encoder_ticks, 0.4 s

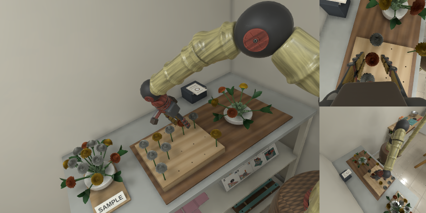R joints -44 20 22 85 -28 62 117, 539 328 127, 22 -36 -91, -85 -53 0, 55. Torso joints 117. Base. Camera -161 455 761, 81 -5 -59, -21 -96 -20
1551,2274,2300,3012,1728,2748,3380,55,117,0,0,2048

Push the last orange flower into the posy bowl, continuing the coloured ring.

1553,2273,2301,3013,1730,2743,3379,34,117,0,0,2048
